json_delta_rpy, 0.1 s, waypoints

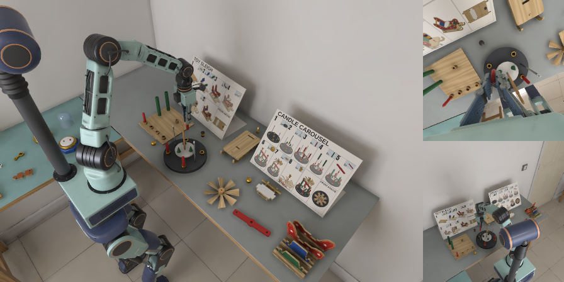R 485 56 194, 0 0 -100, -17 -99 0, 12. Base. Camera -142 -784 1148, 47 50 -73, 73 -68 0

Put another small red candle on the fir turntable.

{"arm": {"position": {"x": 1.9, "y": -70.8, "z": -20.0}, "rotation": {"roll": -0.5, "pitch": 0.1, "yaw": 10.5}, "grip": 0.06}, "base": {"forward": -0.3, "left": 0.6, "turn_left": 0.0}}
